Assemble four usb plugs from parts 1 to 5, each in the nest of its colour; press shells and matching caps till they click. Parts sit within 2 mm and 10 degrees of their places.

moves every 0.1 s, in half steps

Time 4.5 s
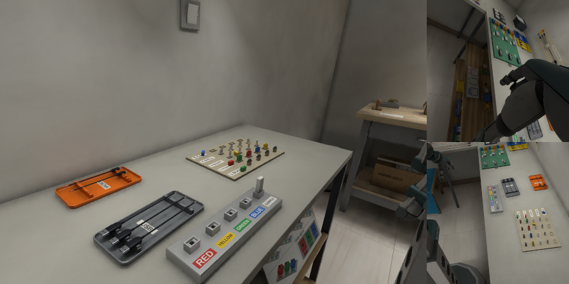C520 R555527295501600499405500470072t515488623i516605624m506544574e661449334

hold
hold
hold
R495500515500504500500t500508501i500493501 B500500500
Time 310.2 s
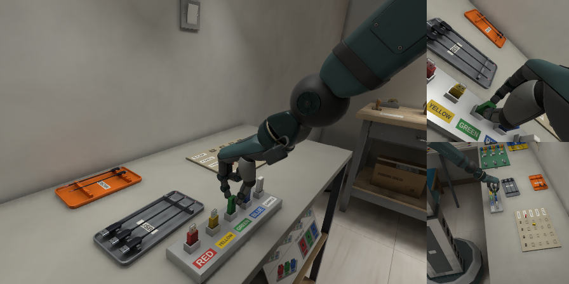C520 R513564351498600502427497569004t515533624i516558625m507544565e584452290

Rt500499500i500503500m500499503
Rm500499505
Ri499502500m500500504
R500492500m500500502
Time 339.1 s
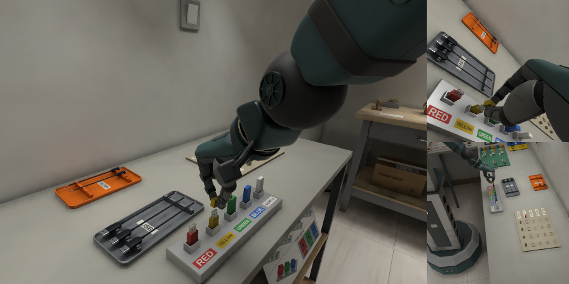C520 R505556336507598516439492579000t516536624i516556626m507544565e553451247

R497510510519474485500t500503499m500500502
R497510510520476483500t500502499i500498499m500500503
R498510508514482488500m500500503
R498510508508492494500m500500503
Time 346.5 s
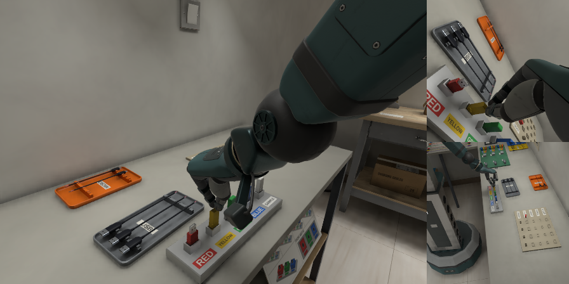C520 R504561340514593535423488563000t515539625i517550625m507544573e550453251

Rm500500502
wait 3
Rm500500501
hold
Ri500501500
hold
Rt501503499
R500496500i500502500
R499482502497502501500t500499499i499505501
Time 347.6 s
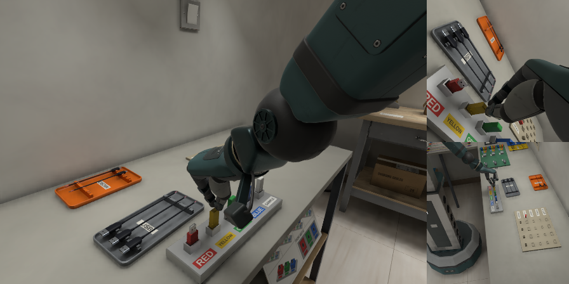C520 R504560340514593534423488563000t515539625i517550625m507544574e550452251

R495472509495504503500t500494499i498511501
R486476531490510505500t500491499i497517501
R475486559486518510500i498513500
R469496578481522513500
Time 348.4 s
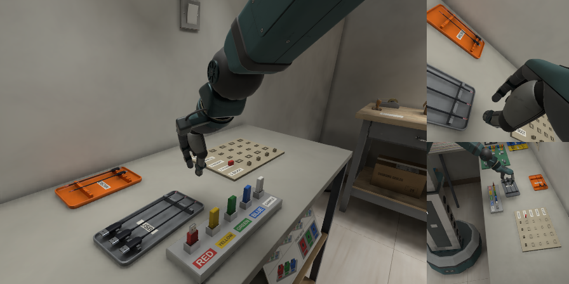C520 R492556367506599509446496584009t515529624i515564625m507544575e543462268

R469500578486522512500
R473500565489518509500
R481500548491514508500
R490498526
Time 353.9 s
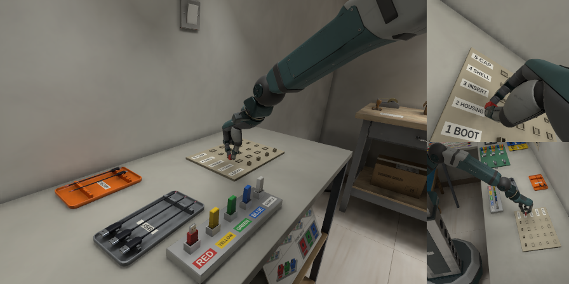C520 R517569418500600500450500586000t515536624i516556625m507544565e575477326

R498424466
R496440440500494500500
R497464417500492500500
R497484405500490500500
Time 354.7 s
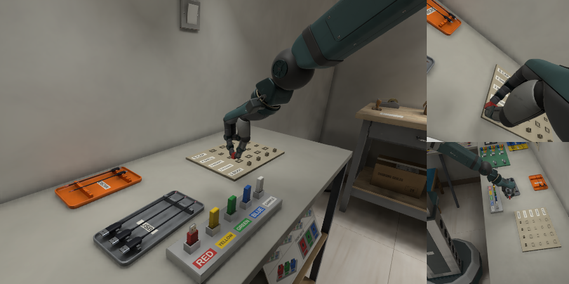C520 R516556384499600502439498579000t515536624i516556625m507544565e583457303

R493500397500488500500
R492500399500486500500
R492500405500486500500
R494500418498488499500
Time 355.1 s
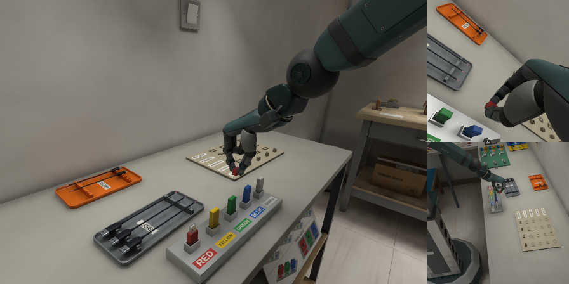C520 R515556363498600503431497573000t515536624i516556625m507544565e587452292

R495500436498490499500
R495500463
hold
hold
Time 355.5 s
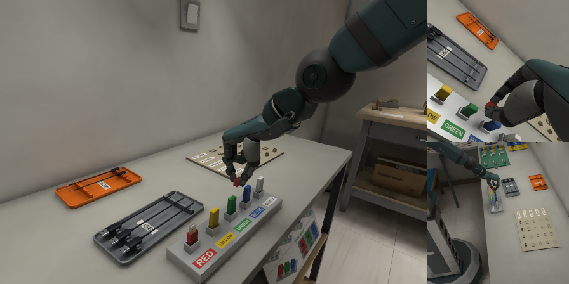C520 R515556354498600502428497569000t515536624i516556625m507544565e589451288

hold
hold
B509500500
B524500500
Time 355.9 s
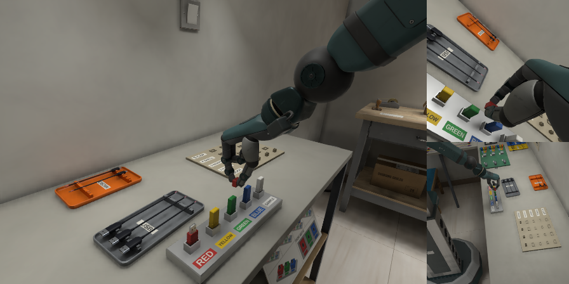C520 R513556353498600501428498569000t515536624i516556625m507544565e589451287

B540500501
B549500501
B552500501
B549500501
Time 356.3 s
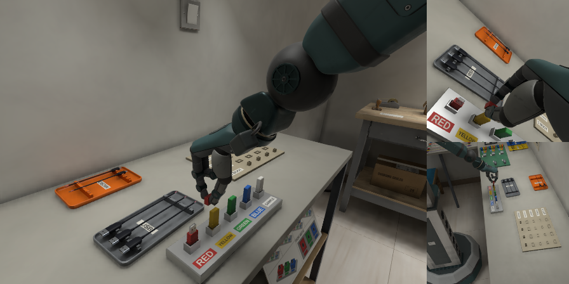C520 R499556336498600502428498569000t515536624i516556625m507544565e576451272

B538500501
B522500500
hold
hold
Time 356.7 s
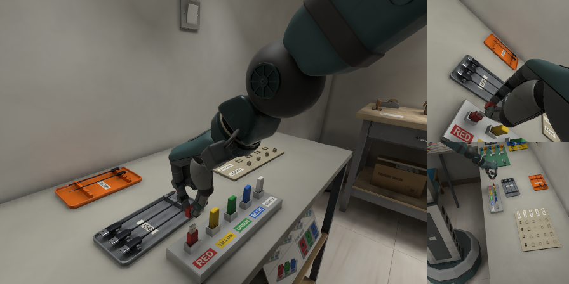C520 R494556330498600502428498569000t515536624i516556625m507544565e569451263

hold
hold
hold
Rt502505499m500500499
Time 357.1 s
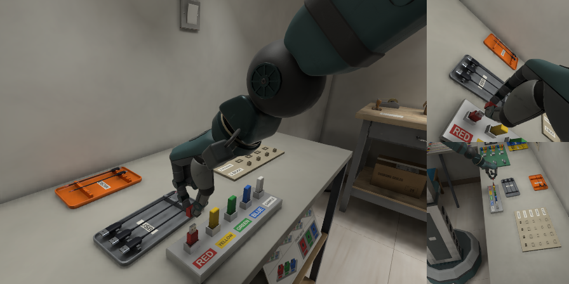C520 R494556330498600502428498569000t515536624i516556625m507544565e569451264

hold
hold
R503510499
R503520499
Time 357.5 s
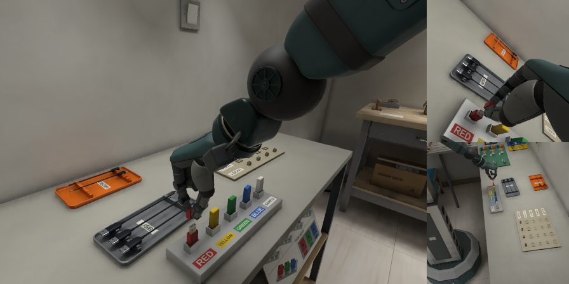C520 R495558330498600502428498569000t516536624i516556625m507544564e569451264

R503522499
R500516500i501495499m500500501
R500508500t500505499i500496499
hold
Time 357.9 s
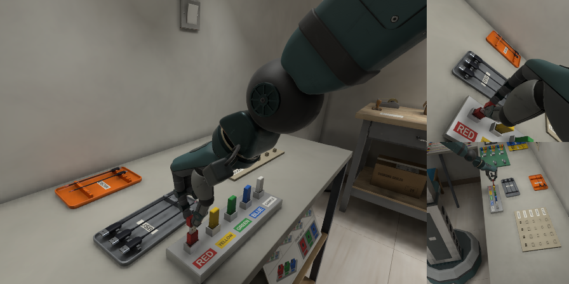C520 R495561330498600502428498569000t516536624i516556626m507544565e568452265

Rt500503499i500496499m500500502
Rt501502499i501497499
R500502500i500498499m500500503
R501504498t500502499m500500503
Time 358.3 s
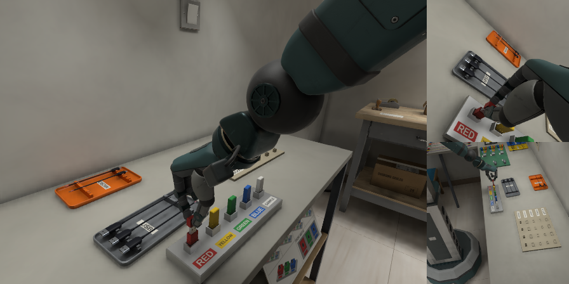C520 R495561330498600502428498569000t516535624i516556625m507544568e567452265

R501504498t500502500i500499500m500499503
R500504500502498501500t500505499i501496499
R499506502t501506498i501494498m500500499
R499508502500500500500t501505498i501495498m500500498
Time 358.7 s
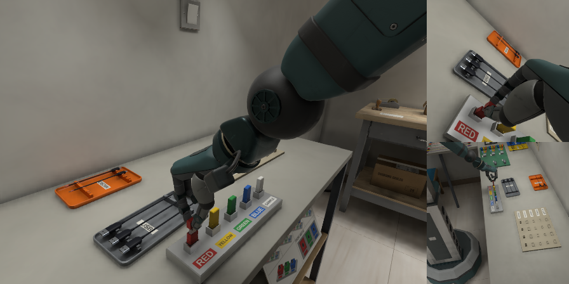C520 R495562330498600503427497569000t516536624i516556625m507544569e567452266

R502508501t500504499m500501498
R501506498t500505499
Rt501506498i501494498m500500498
R500500500t501507498m500500498
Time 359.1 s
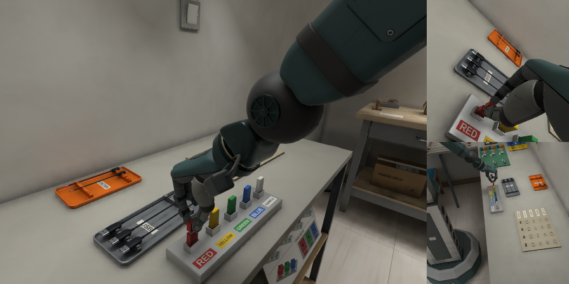C520 R495563330498600502428497569000t515536624i516556625m507544567e566452266

Rm500500498
Ri501493498
R500504500m500500499
R500506500
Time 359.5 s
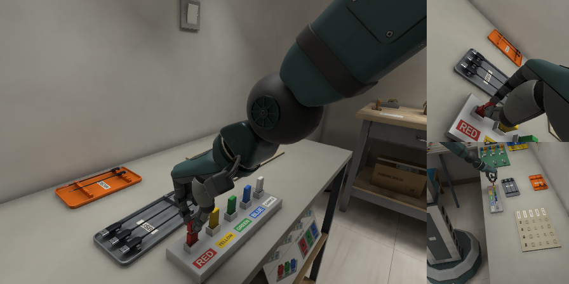C520 R495564330498600502428497569000t515536624i517556625m507544565e566452266

R500508500
R500506500t500505499i500494499
Ri500495499
Rt500504499i500496499m500500501
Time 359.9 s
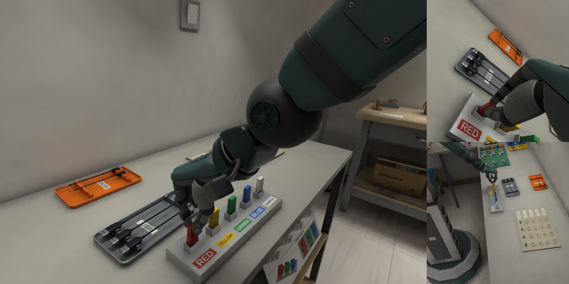C520 R495564330498600502428497569000t515536624i516556626m507544565e566452267

Rt501503499i501497498m500500502
Ri501498499m500500503
Rt500502500i500498500m500500502
Rt500501500i500499500m500500499
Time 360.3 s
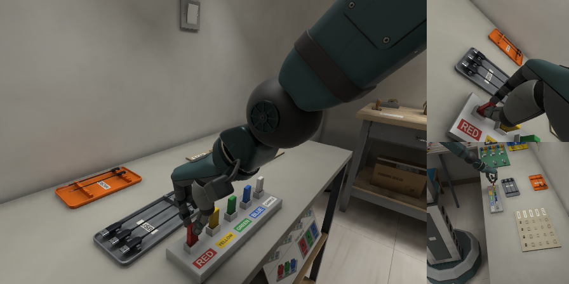C520 R495564330498600502428497569000t515535625i516556626m507544568e566452267

Rt500499500i499500500m500500498
Rt500497500i500503500
Rt500496500i499505500
hold
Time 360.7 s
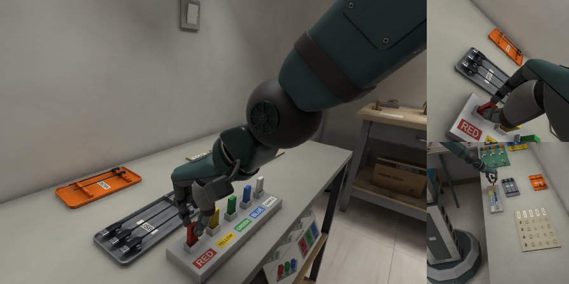C520 R495565330498600502428497569005t515532625i516560626m507544566e566452267

Rt500499500m500500502
Rm500498504
R500498500m500499504
R500492500m500499504
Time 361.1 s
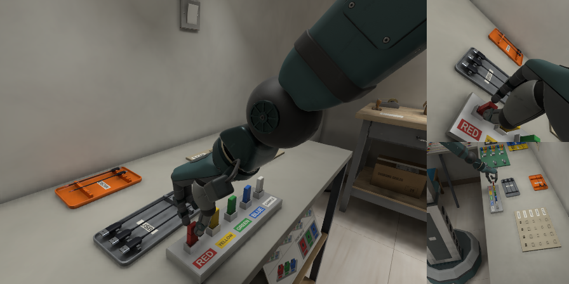C520 R495564330498600502428497569006t515531625i515561626m507543570e566452267

R500486500
R502484501m499500502
R502488501m499500502
Rm500501502
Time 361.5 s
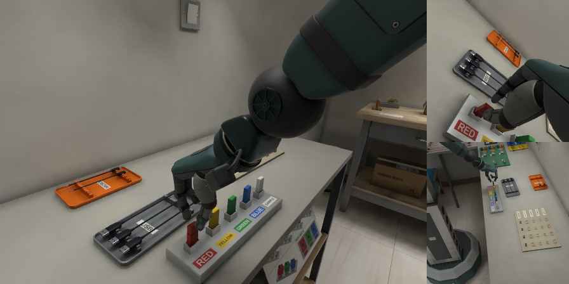C520 R495561330498600502428497569005t515532625i515562626m506542573e567452266

R500498500
Rm500501501
hold
Rt500506500i501493500
hold
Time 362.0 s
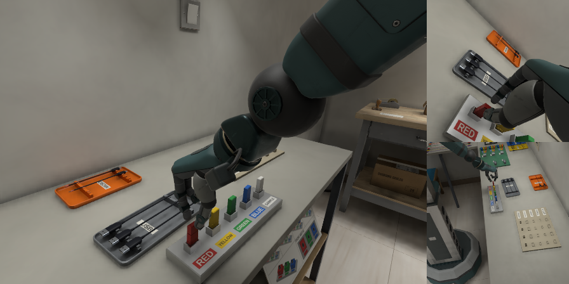C520 R495561330498600502428497569002t515534625i516559626m506544574e567452265

Rt500506500i501492500
Rt500506500i501494499
Rt500505500
Rt500502499i500497499
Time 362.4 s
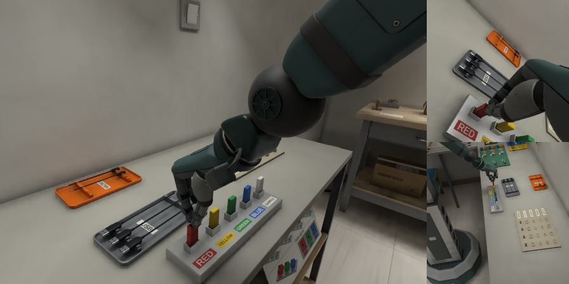C520 R495561330498600502428497569000t515540625i517552626m506544574e567452265

Rt500507498i501492498m500500499
R500506500t500504498i501494498m500500497
R500512500
R500516500m500500497
R503520499t501507498i501493498m500500497
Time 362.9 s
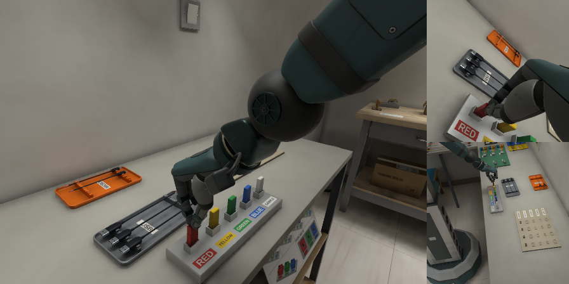C520 R495563330498600503428497569000t515539624i517550625m506544571e567452266

R503526499m500500498
R503530499
R503532497
R503530497
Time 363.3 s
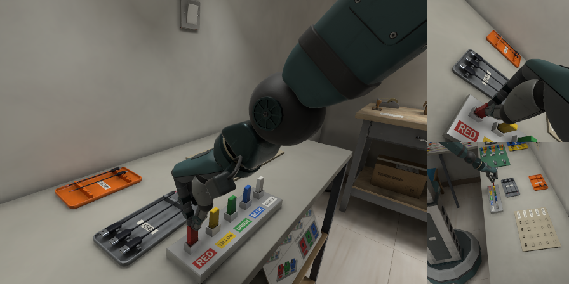C520 R495563330497600503428495569000t515538625i517548625m506544569e566452267

R503520497
R503510497
R503500499
R502492501t501510497i501493497
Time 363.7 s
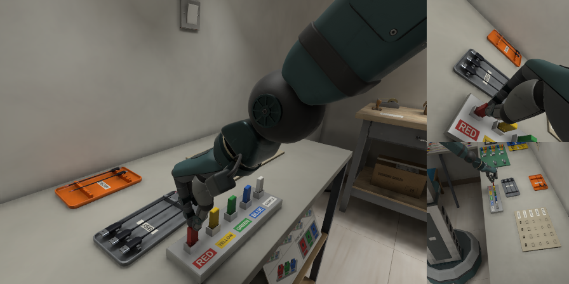C520 R495563330498600502428497569000t515539625i517549625m506544569e567452266

R500490500
R500494500t501510497i501494498
Rt501511497i501492497
Rt501511497i501490497m500500499
